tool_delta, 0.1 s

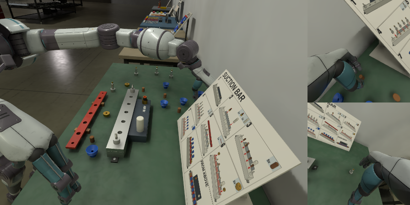R -203 316 210, 0 100 0, 92 0 -39, 119, tips 21 -14 152, 30 130 154, 6 130 155. L 263 443 719, 0 100 0, -91 0 41, 31, tips 22 -32 153, 34 -84 155, 9 -84 154. Base. Camera 497, 3 54 84, 100 -5 0

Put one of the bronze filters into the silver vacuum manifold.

R501501500t500500500i500500500m500500500 L499496517500500500491t500495500i500505500m500505500 B500500500
